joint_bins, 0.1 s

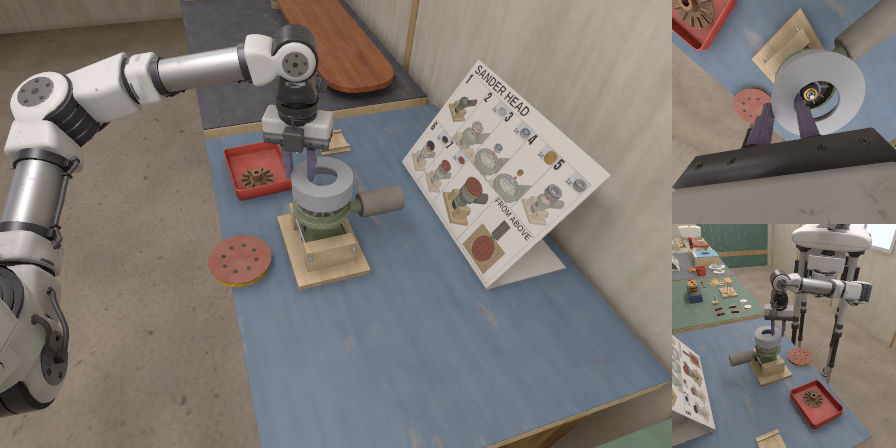R joints -36 107 78 95 72 100 -77, 728 -126 999, 0 0 -100, 25 -97 0, 30. Torso joints 559. Base. Camera 184 -419 1512, 64 26 -73, 40 -92 3

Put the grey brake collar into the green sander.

128 127 129 129 129 127 128 0 128 128 128 128
